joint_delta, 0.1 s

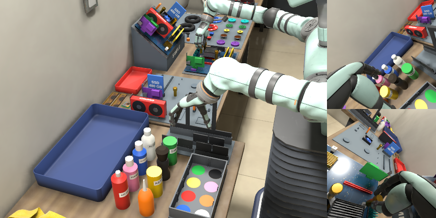R joints 63 69 -32 64 137 -97 -32, 601 -385 82, 0 1 -100, 41 91 1, 10, tips 13 27 104, 20 48 105, 5 51 105. L joints 70 128 -47 123 -90 66 -173, 425 406 234, -6 0 -100, -100 -1 6, 81, tips 13 10 103, 18 -89 104, 3 -90 105. Torso joints 159. Base. Camera 216 1151 841, 30 -76 -58, -94 -34 -4

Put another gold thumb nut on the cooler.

R496497500500494506496490t500510497i499497499m499493497 B500500500
